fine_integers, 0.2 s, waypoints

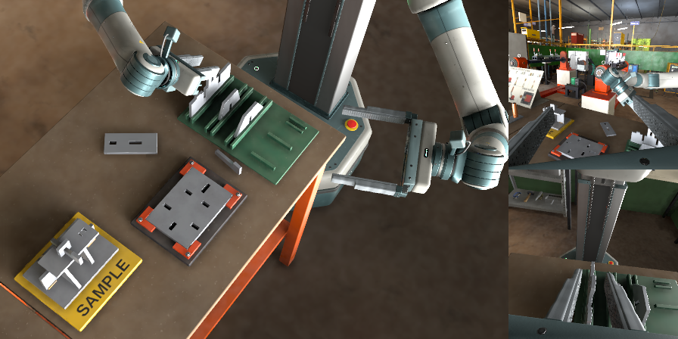R 475 -40 155, -76 6 -65, 7 100 1, 38. L 584 355 346, 39 -92 -7, -90 -40 19, 128. Camera 1288 521 1477, -43 -21 -88, -56 83 8
47538,-4008,15517,-757,-22780,-532,3769,58356,35521,34622,16113,-8580,13244,12800

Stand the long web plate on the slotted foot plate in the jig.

47693,-3498,15028,-382,-23040,-153,3769,58331,35421,34669,16117,-8596,13251,12800
